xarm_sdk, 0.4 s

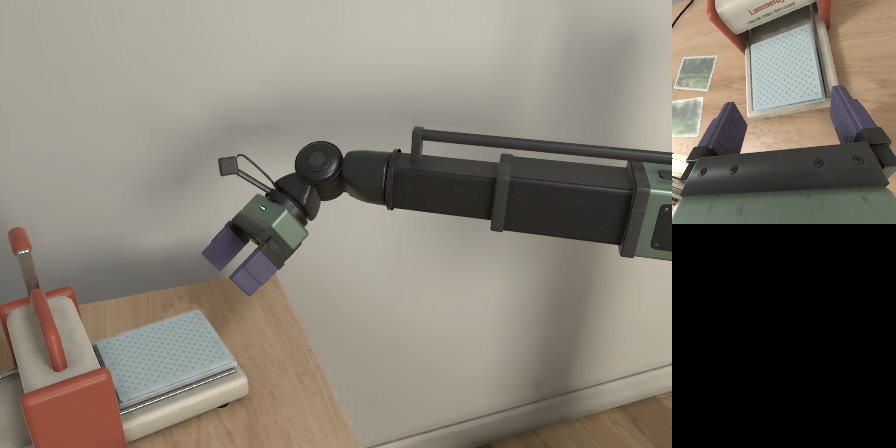R 728 -329 930, 80 26 -54, 20 -96 -17, 94. Camera 838 419 1401, -29 -83 -48, -94 33 0
arm.set_servo_cartesian([728.4, -329.4, 929.5, -162.1, -55.6, -3.2])
arm.set_gripper_position(850)

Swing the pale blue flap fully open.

arm.set_servo_cartesian([728.4, -329.5, 903.5, -161.6, -56.3, -3.6])
